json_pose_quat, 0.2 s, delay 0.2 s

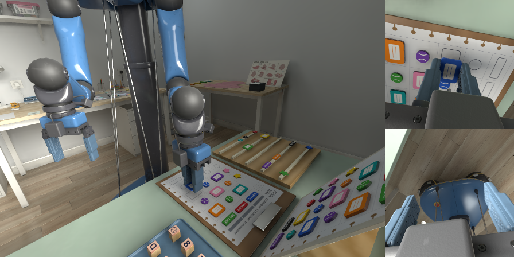R 500 -27 116, 0 0 -100, 0 -100 0, 94. L 533 304 41, 0 0 -100, -71 -71 0, 27. Base. Camera 936 339 362, -93 -6 -37, -5 100 -5
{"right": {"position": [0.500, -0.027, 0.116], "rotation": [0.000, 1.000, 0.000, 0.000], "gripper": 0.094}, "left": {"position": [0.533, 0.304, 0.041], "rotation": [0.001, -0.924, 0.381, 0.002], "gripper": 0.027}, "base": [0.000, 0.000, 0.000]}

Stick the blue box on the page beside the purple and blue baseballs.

{"right": {"position": [0.500, -0.027, 0.117]}, "left": {"position": [0.533, 0.303, 0.019], "rotation": [0.003, -0.924, 0.382, -0.001], "gripper": 0.037}}
